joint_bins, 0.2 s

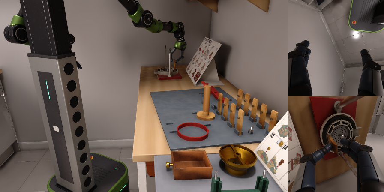R joints 16 42 42 -12 -70 -139, 662 -379 998, -22 30 -93, -54 76 37, 20, tips 0 -18 144, 12 19 147, -12 19 147. L joints -1 -43 129 0 -108 0, 190 220 960, 30 0 -95, -95 0 -30, 126, tips 0 75 145, 12 -74 147, -12 -74 147. Torso joints 816. Base. Camera -854 -1028 1339, 79 49 -36, 51 -86 -4

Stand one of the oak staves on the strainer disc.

128 127 131 128 126 129 59 128 126 129 128 128 128 128 128 128 128 128 128 128 128 128 255 128 128 128 128 128 128 128 128 128 128 128 128 128
